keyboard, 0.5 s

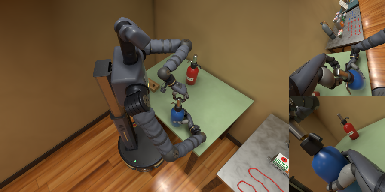R 144 1072 619, -89 17 42, 42 -8 91, 94, tips 15 -5 124, 21 108 123, 4 100 126, -12 98 122, -27 97 106. L 144 867 618, 0 100 -2, -96 0 29, 28, tips 15 -26 124, 24 -68 125, 7 -69 125, -10 -40 66, -21 -40 59. Base. Camera 1933, -7 79 61, 100 9 0

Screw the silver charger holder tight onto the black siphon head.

R> x15 L> d1 f1 s1 e12 x19 thumb 1 -16 -4 index -1 6 -2 middle 0 5 -2 ring 0 0 -3 little 0 0 -3
